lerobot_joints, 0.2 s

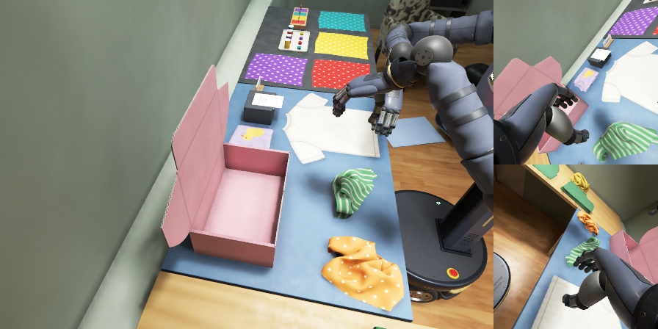R joints 69 19 -73 109 75 -68 -2, 403 88 924, 0 0 -100, 5 100 0, 63, tips 15 8 124, 21 86 126, 4 86 125, -12 86 122, -27 90 109. L joints 74 59 -43 108 76 -90 22, 537 280 1093, 0 0 -100, -94 34 0, 62, tips 15 -8 124, 21 -85 126, 4 -86 125, -12 -86 122, -27 -90 109. Torso joints 654. Base. Camera 654 964 1588, 17 -66 -73, -97 -24 -1
{"right_j1.pos": 68.9, "right_j2.pos": 19.4, "right_j3.pos": -73.5, "right_j4.pos": 109.5, "right_j5.pos": 75.4, "right_j6.pos": -67.8, "right_j7.pos": -2.1, "right_grip.pos": 65, "right_thumb_x.pos": 15.2, "right_thumb_y.pos": 8.1, "right_thumb_z.pos": 124.4, "right_index_x.pos": 20.9, "right_index_y.pos": 85.5, "right_index_z.pos": 125.6, "right_middle_x.pos": 4.1, "right_middle_y.pos": 85.8, "right_middle_z.pos": 125.4, "right_ring_x.pos": -12.4, "right_ring_y.pos": 85.9, "right_ring_z.pos": 121.7, "right_little_x.pos": -27.4, "right_little_y.pos": 90.3, "right_little_z.pos": 108.6, "left_j1.pos": 73.6, "left_j2.pos": 58.5, "left_j3.pos": -43.2, "left_j4.pos": 107.7, "left_j5.pos": 75.9, "left_j6.pos": -89.9, "left_j7.pos": 21.7, "left_grip.pos": 65, "left_thumb_x.pos": 15.3, "left_thumb_y.pos": -8.1, "left_thumb_z.pos": 124.4, "left_index_x.pos": 20.9, "left_index_y.pos": -85.3, "left_index_z.pos": 125.6, "left_middle_x.pos": 4.1, "left_middle_y.pos": -85.7, "left_middle_z.pos": 125.3, "left_ring_x.pos": -12.4, "left_ring_y.pos": -85.6, "left_ring_z.pos": 121.6, "left_little_x.pos": -27.3, "left_little_y.pos": -90.3, "left_little_z.pos": 108.5, "t1.pos": 653.8, "forward.pos": 0.0, "left.pos": 0.0, "turn_left.pos": 0.0}

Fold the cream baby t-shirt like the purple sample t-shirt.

{"right_j1.pos": 68.3, "right_j2.pos": 19.4, "right_j3.pos": -73.9, "right_j4.pos": 109.4, "right_j5.pos": 74.8, "right_j6.pos": -67.3, "right_j7.pos": -2.4, "right_grip.pos": 43, "right_thumb_x.pos": 15.2, "right_thumb_y.pos": 20.1, "right_thumb_z.pos": 124.4, "right_index_x.pos": 20.9, "right_index_y.pos": 74.5, "right_index_z.pos": 125.6, "right_middle_x.pos": 4.1, "right_middle_y.pos": 73.7, "right_middle_z.pos": 125.3, "right_ring_x.pos": -12.4, "right_ring_y.pos": 73.9, "right_ring_z.pos": 121.7, "right_little_x.pos": -27.9, "right_little_y.pos": 77.0, "right_little_z.pos": 108.9, "left_j1.pos": 71.6, "left_j2.pos": 54.8, "left_j3.pos": -44.3, "left_j4.pos": 104.3, "left_j5.pos": 76.3, "left_j6.pos": -86.1, "left_j7.pos": 14.6, "left_grip.pos": 55, "left_thumb_x.pos": 15.3, "left_thumb_y.pos": -13.1, "left_thumb_z.pos": 124.4, "left_index_x.pos": 20.9, "left_index_y.pos": -84.3, "left_index_z.pos": 125.6, "left_middle_x.pos": 4.1, "left_middle_y.pos": -84.7, "left_middle_z.pos": 125.3, "left_ring_x.pos": -12.4, "left_ring_y.pos": -80.6, "left_ring_z.pos": 121.6, "left_little_x.pos": -27.1, "left_little_y.pos": -83.3, "left_little_z.pos": 109.3, "t1.pos": 653.8, "forward.pos": 0.0, "left.pos": 0.0, "turn_left.pos": 0.0}
